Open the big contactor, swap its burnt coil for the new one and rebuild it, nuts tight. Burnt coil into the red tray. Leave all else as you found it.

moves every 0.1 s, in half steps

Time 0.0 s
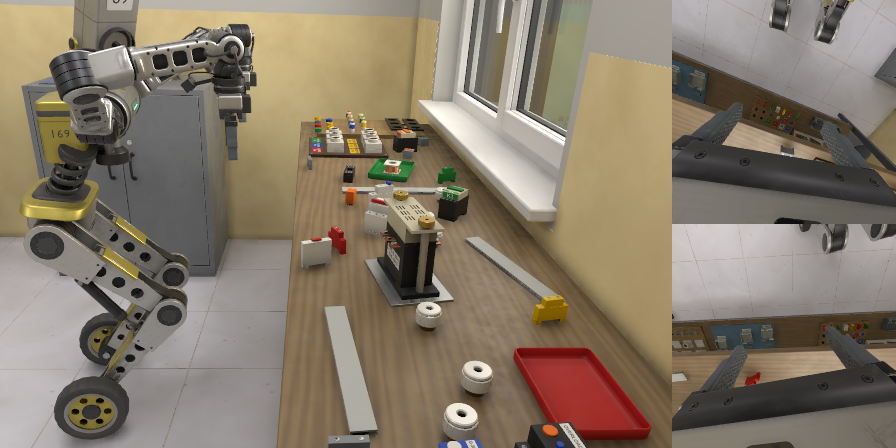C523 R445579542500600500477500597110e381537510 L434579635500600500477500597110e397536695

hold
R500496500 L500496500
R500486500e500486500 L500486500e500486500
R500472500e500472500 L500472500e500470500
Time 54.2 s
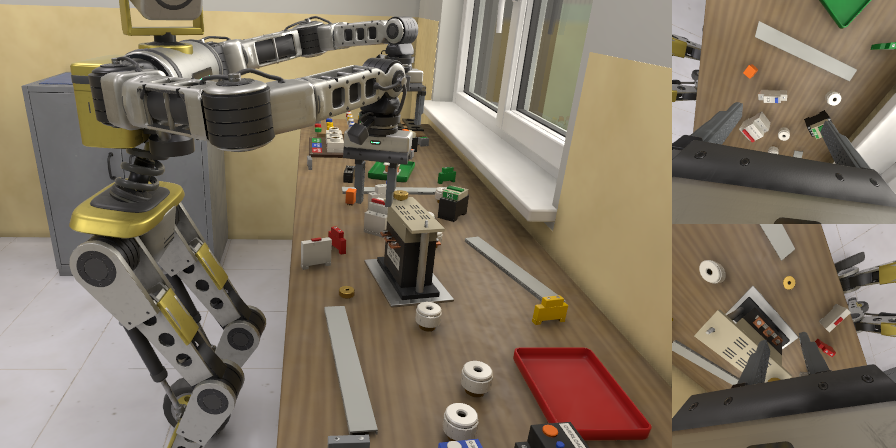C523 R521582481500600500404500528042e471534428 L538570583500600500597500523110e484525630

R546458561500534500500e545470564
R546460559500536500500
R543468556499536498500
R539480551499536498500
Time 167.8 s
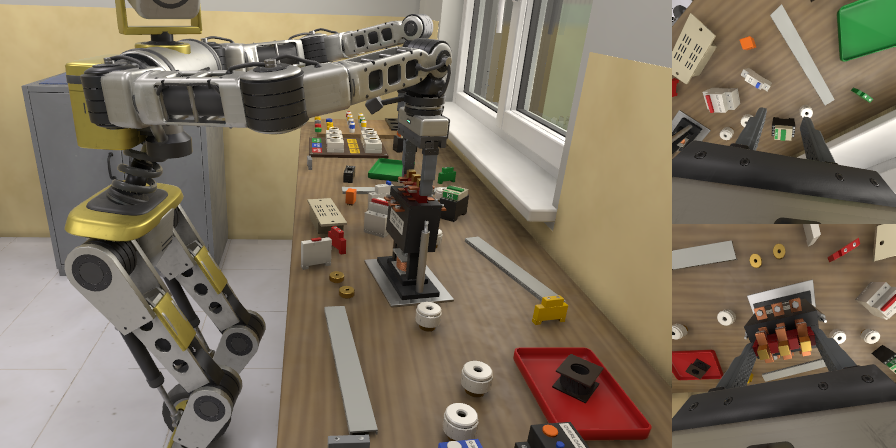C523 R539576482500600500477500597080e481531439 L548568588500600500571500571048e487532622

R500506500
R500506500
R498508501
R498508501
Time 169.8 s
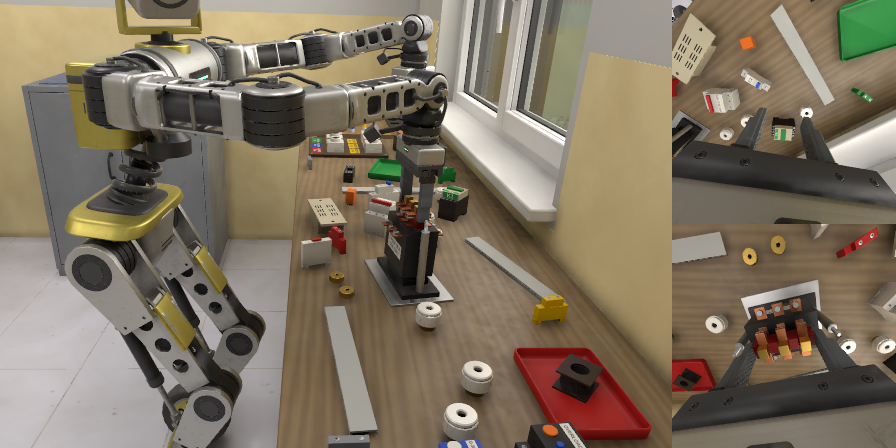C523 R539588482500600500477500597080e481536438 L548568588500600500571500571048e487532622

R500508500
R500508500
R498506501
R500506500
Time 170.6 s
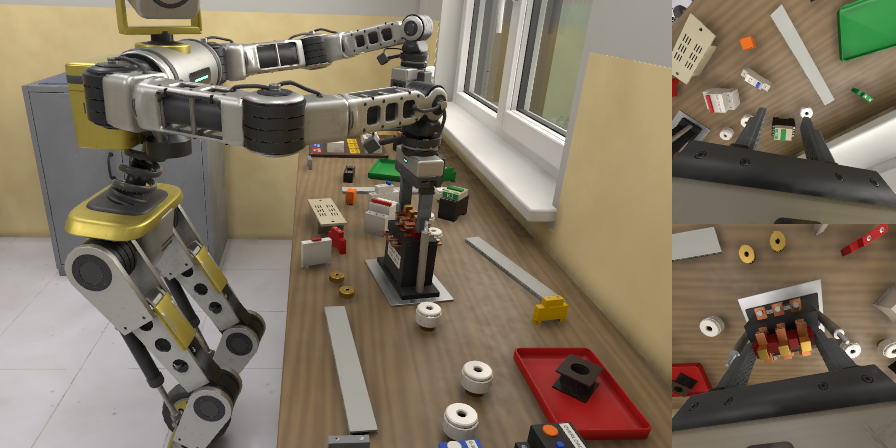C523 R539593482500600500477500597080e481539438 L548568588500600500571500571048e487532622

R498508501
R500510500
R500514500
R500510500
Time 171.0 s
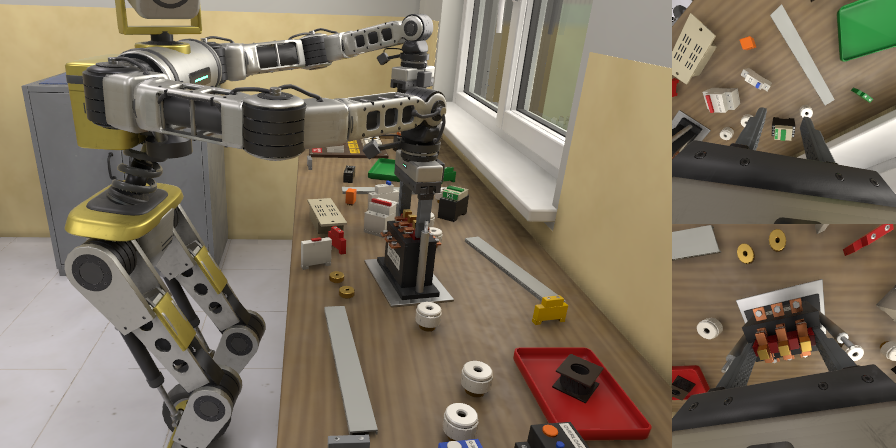C523 R539595481500600500477500597080e481540438 L548568588500600500571500571048e487532622

R500506500
hold
hold
R500496500
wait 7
R500500500500500500511
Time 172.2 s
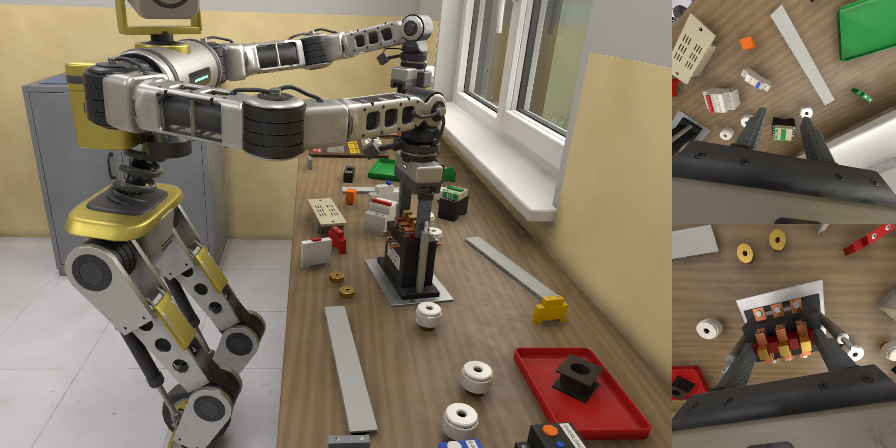C523 R538595481500600500477500597080e481540438 L548568588500600500571500571048e487532622

hold
hold
hold
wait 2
R500472500
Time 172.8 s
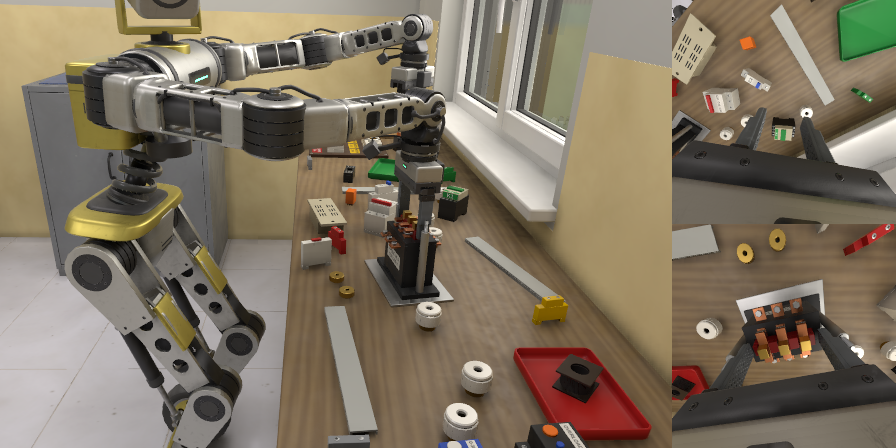C523 R538595481500600500477500597091e481540438 L548568588500600500571500571048e487532622

R499442503500496500500
R496420508500484500500
R488420516500470500497
R478430536500462500500
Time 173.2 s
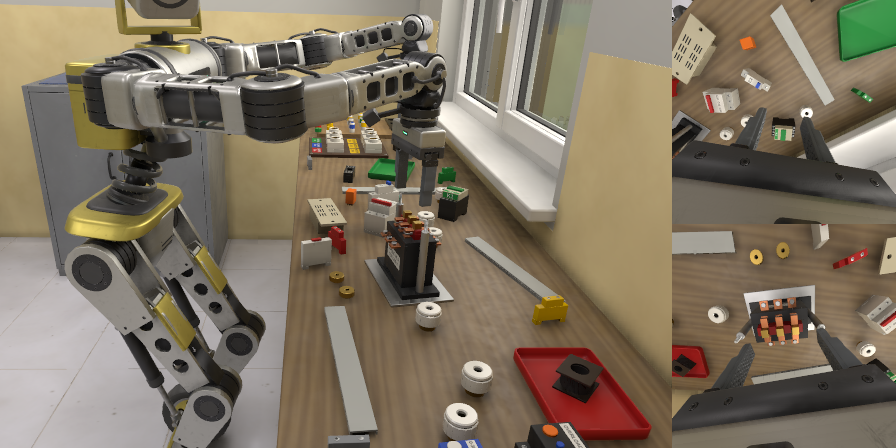C523 R537579484500600500463500593088e481534439 L548568588500600500571500571048e487532622

R465452557500460500500
R459482569500462500500e508486520
R456506573500462500497
R454522575500462500500
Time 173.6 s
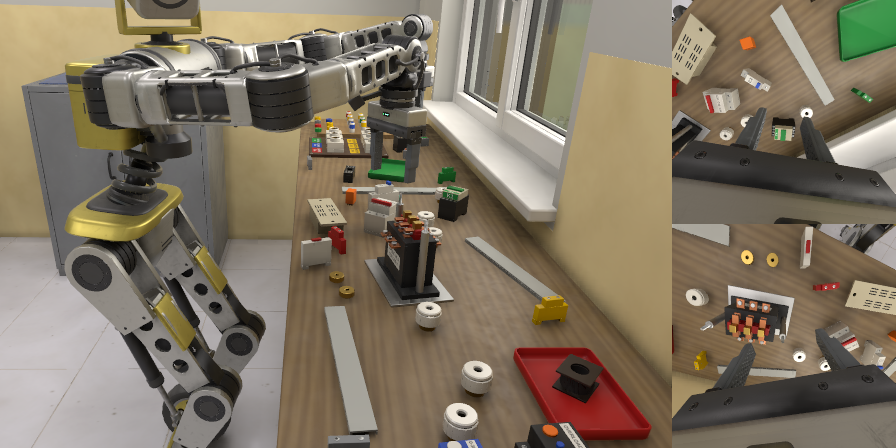C523 R528576499500600500438500578085e482531442 L548568588500600500571500571048e487532622

R456528573500462500500
R456532573501462502500
R456532573501462502497
R456532573500462500500
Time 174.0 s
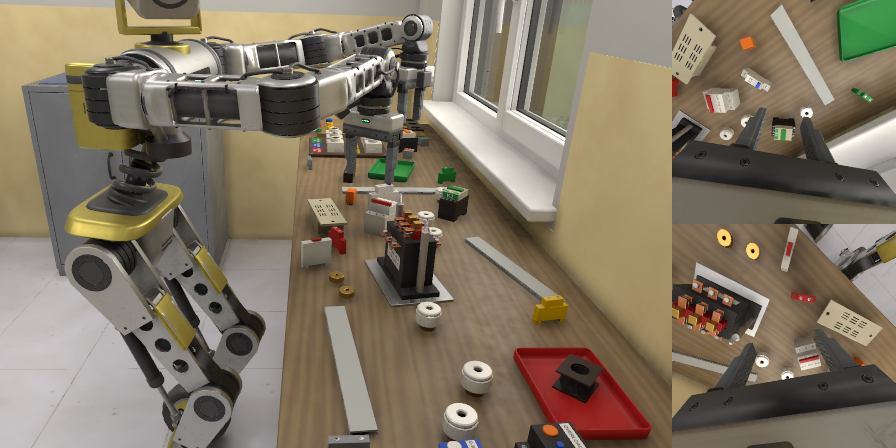C523 R519582514500600500418500558082e485535449 L548568588500600500571500571048e487532622

R456532573500462500500
R457532572500462500500e510510547
R456532573500462500500e509508550
R457534572500462500500
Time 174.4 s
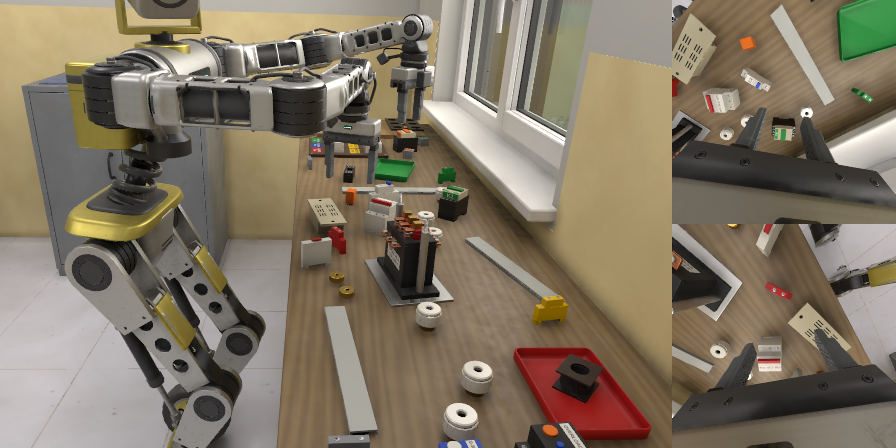C523 R509589530500600500405500533082e487537459 L548569588500600500571500571048e487532622

R457536570500462500500
R460542567502464499500
R461550562502464499500
R468558552500462500500
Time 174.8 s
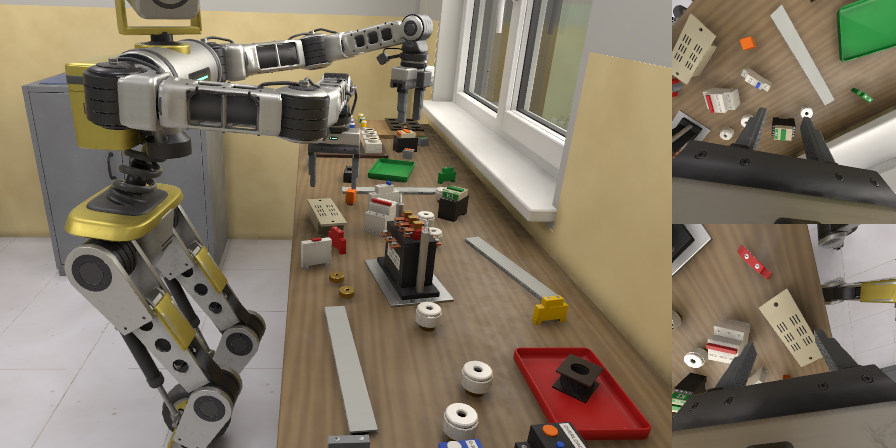C523 R501599543500600500400500505082e488542471 L548568588500600500571500571048e487532622

R475560541500462500500
R487554525500462500500
R493542513500464500500
R497524503501478502500
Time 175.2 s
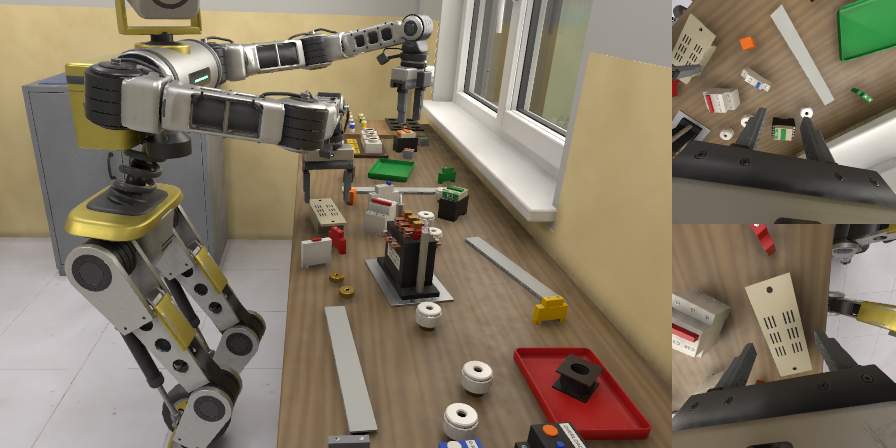C523 R498610548500600500402500479082e487548477 L548568588500600500571500571048e487532622

hold
hold
hold
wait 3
R500526500499498498500
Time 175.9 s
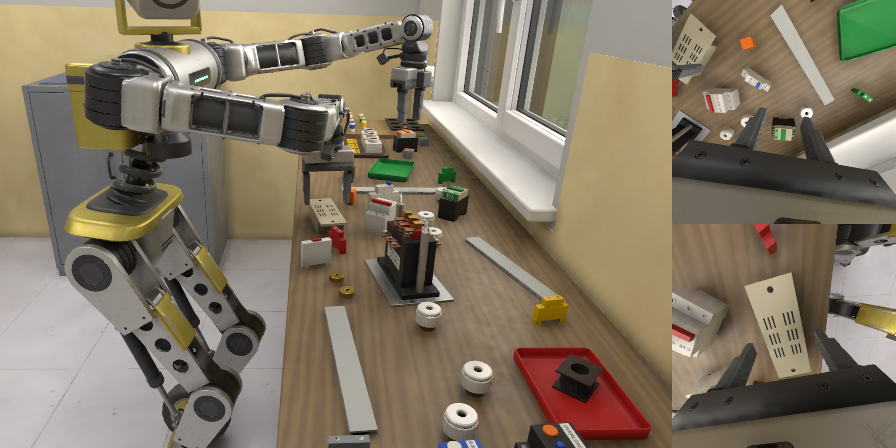C523 R498610548499600500402499478082e487549477 L548568588500600500571500571048e487532622

R501550502499496498500e496518508
R499558503
R500548500
R499530498
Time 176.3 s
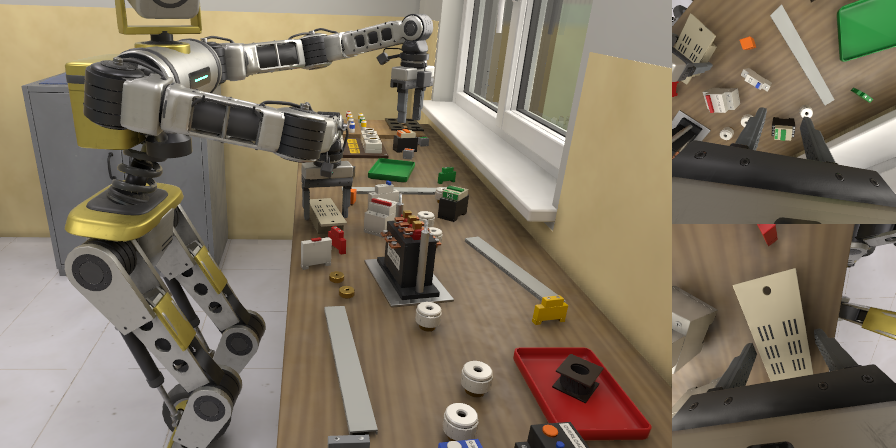C523 R498620548500600499403500476082e486553478 L548568588500600500571500571048e487532622

hold
hold
R500500500500500500460
R500500500500500500460
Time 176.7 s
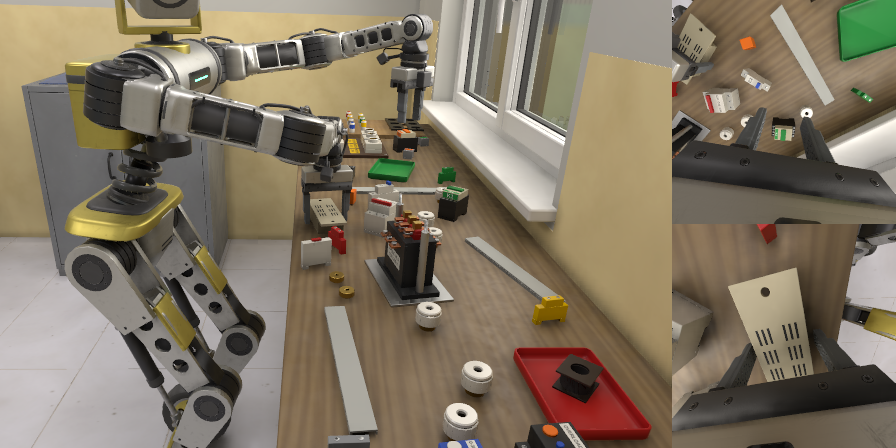C523 R498622548500600500403500476064e486554478 L548568588500600500571500571048e487532622

R500500500500500500460
R500500500500500500490
R500500500500500500490
R500500500500500500490
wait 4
R500470500
R500440500
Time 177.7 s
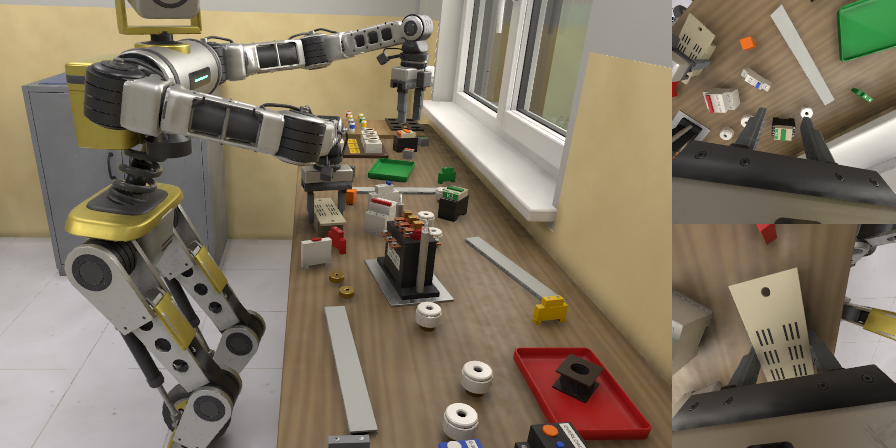C523 R498620548500600500403500476060e486553478 L548568588500600500571500571048e487532622

R503412497
R507400489
R515396474e508444470
R525404459e505442456
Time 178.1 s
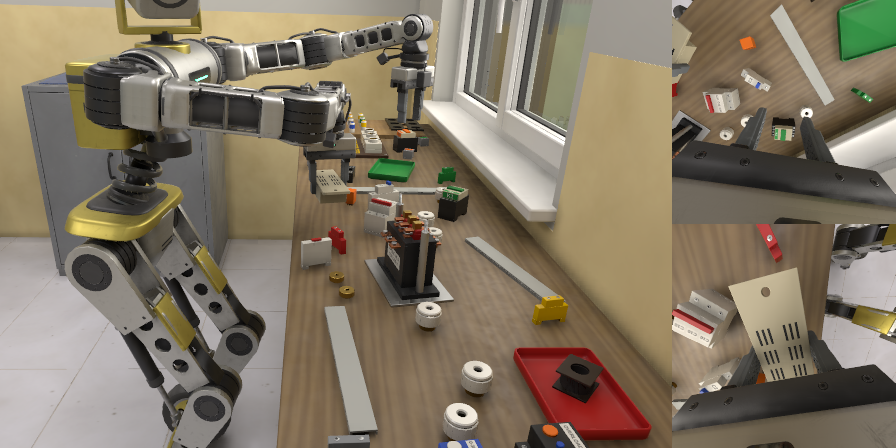C523 R499600545500600500403500476060e488543474 L548568588500600500571500571048e487532622

R536420441
R544436426
R551452415
R552464412
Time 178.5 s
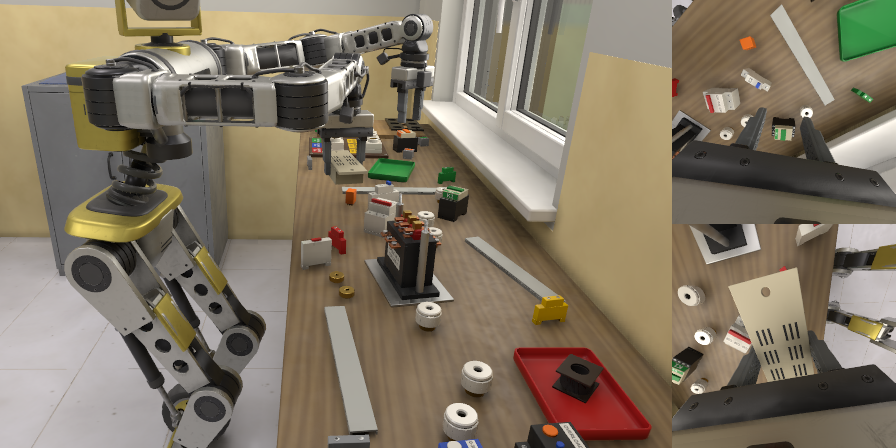C523 R508585531500600500403500476060e488535462 L548568588500600500571500571048e487532622

R554468412500502500500
R554468410
R556468409
R556470409e486484454
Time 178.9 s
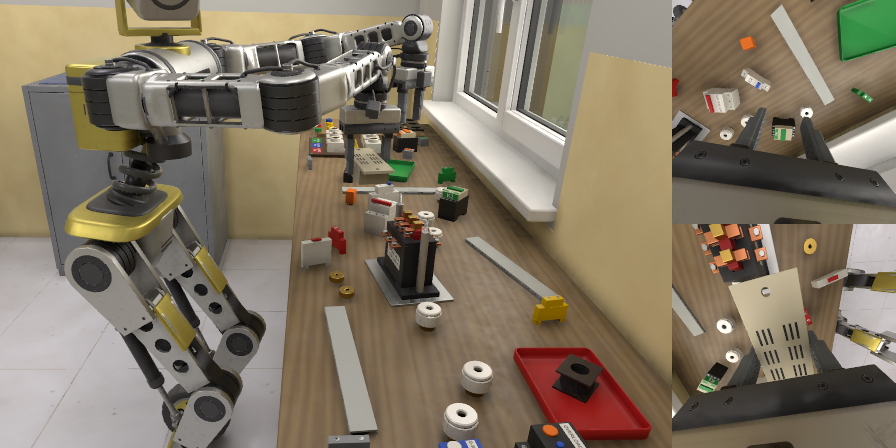C523 R520579512500600500403500477060e485533449 L548568588500600500571500571048e487532622

R554470410e485482459
R553474408e484486461
R553488408e486492469
R554504412
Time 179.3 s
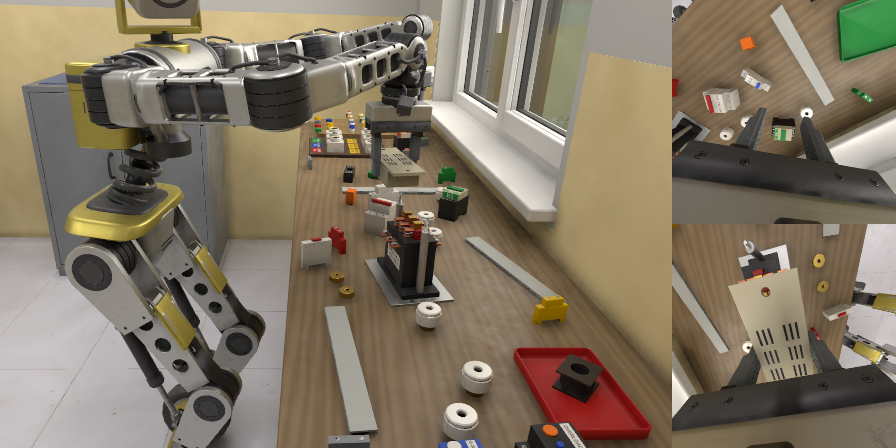C523 R531574492500600500403500477060e482530441 L548569588500600500571500571048e487532622

R542538433
R527566454
R512570479
R504554492
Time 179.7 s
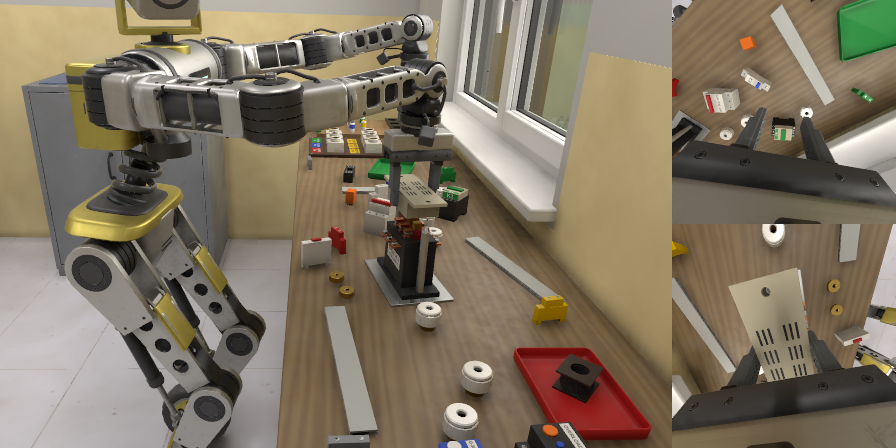C523 R538585481500600500403500477060e481536438 L548568588500600500571500571048e487532622

R500528500
R498508501500502500500
hold
hold
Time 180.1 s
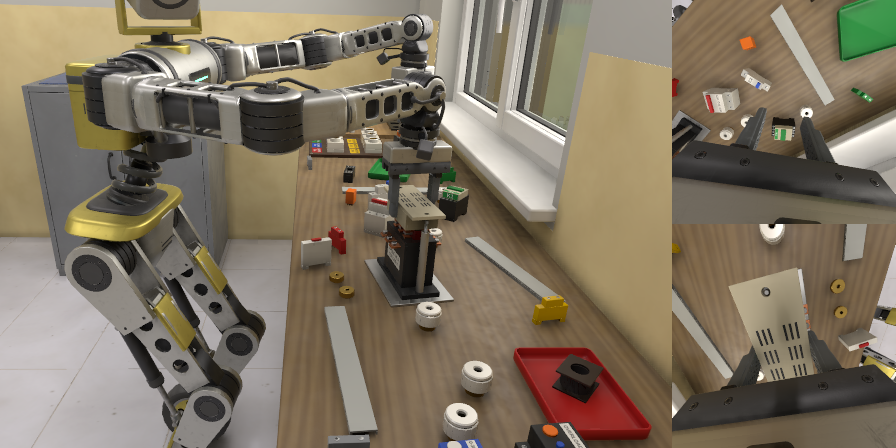C523 R538589481500600500403500478060e480538437 L548568588500600500571500571048e487532622

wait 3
R503502501
R503506503
R503510503
R503510501
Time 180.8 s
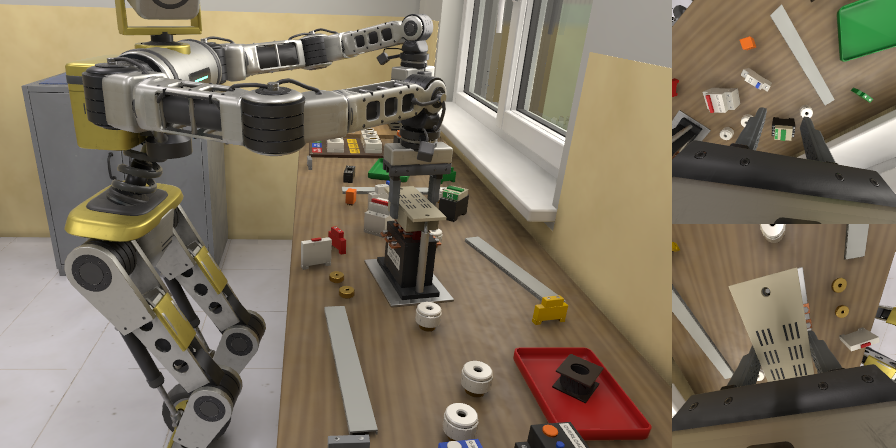C523 R538590482500600500403500478060e481538438 L548568588500600500571500571048e487532622

R500510500
R498512501
R500512500
R500510500
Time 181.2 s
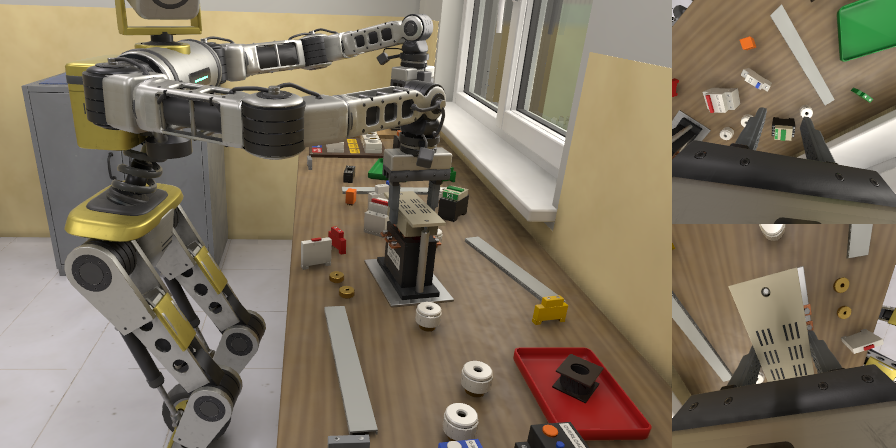C523 R538593482500600500403500478060e481540438 L548568588500600500571500571048e487532622

R500510500
R500510500
R500510500
R500508500
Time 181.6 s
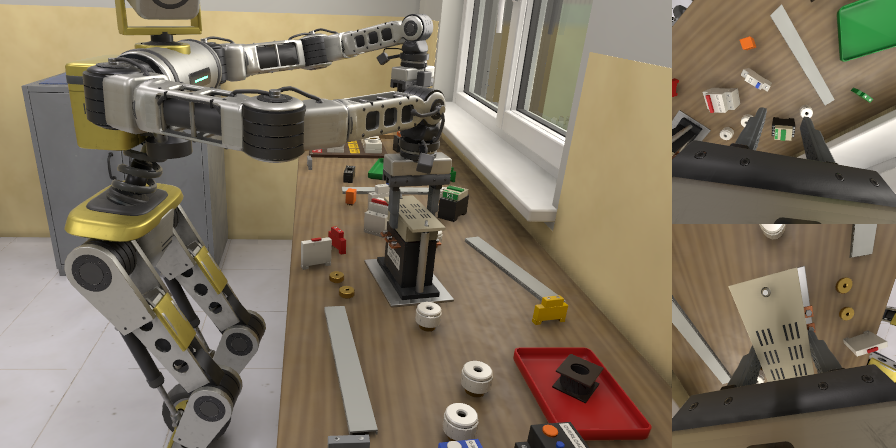C523 R538595482500600500403500478060e481541438 L548568588500600500571500571048e487532622

hold
hold
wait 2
R500502500500500500520
hold
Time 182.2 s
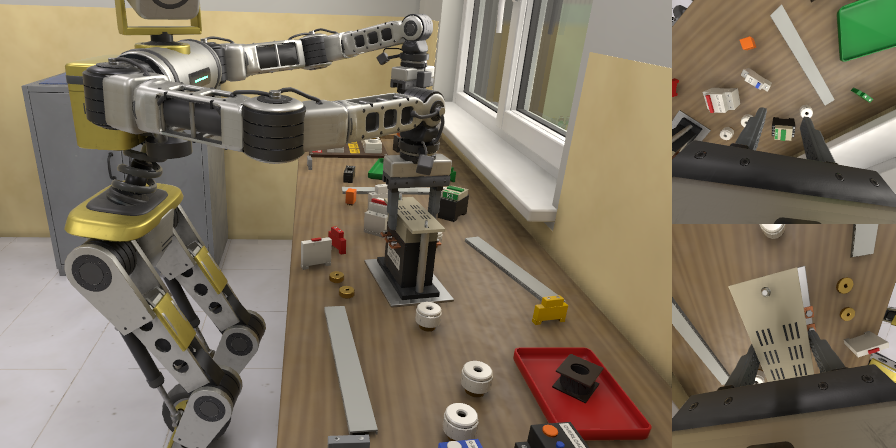C523 R538595482500600500403500478078e481541438 L548568588500600500571500571048e487532622

hold
hold
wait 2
R500468500
R496438499500498500491e501466496
